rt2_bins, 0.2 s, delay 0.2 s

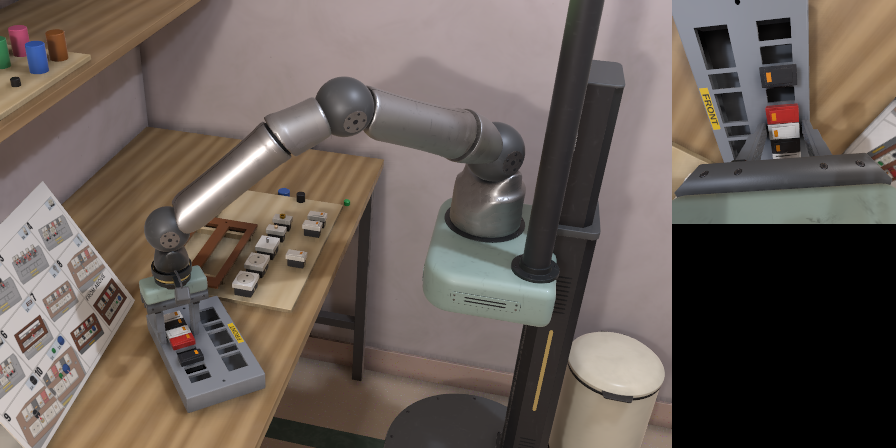R 554 400 48, 0 0 -100, 76 65 0, 51. Base. Camera 23 1431 996, 19 -83 -53, -97 -24 2

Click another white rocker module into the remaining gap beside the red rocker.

0 127 126 141 128 128 126 137 128 128 128
